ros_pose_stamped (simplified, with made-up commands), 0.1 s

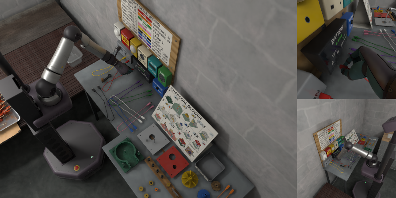R 653 -13 53, 61 -1 -79, -2 -100 0, 0, tips 17 36 124, 16 58 125, 7 45 63, -10 43 56, -22 41 51. Base. Camera 27 -1000 1634, 32 39 -87, 79 -61 1
pose: {position: {x: 0.6530, y: -0.0125, z: 0.0534}, orientation: {x: 0.947, y: -0.009, z: 0.320, w: 0.004}}
gripper: {position: 0.0004}
thumb: {thumb_x: 0.0167, thumb_y: 0.0364, thumb_z: 0.1245}
index: {index_x: 0.0159, index_y: 0.0584, index_z: 0.1251}
middle: {middle_x: 0.0067, middle_y: 0.0452, middle_z: 0.0626}
ring: {ring_x: -0.0100, ring_y: 0.0430, ring_z: 0.0558}
little: {little_x: -0.0218, little_y: 0.0415, little_z: 0.0507}
base: {forward: 0.0000, left: 0.0000, turn_left: 0.000}

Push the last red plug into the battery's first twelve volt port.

pose: {position: {x: 0.6595, y: -0.0128, z: 0.0542}, orientation: {x: 0.947, y: 0.004, z: 0.321, w: -0.001}}
gripper: {position: 0.0000}
thumb: {thumb_x: 0.0178, thumb_y: 0.0475, thumb_z: 0.1210}
index: {index_x: 0.0176, index_y: 0.0480, index_z: 0.1217}
middle: {middle_x: 0.0066, middle_y: 0.0444, middle_z: 0.0633}
ring: {ring_x: -0.0099, ring_y: 0.0426, ring_z: 0.0558}
little: {little_x: -0.0213, little_y: 0.0412, little_z: 0.0509}
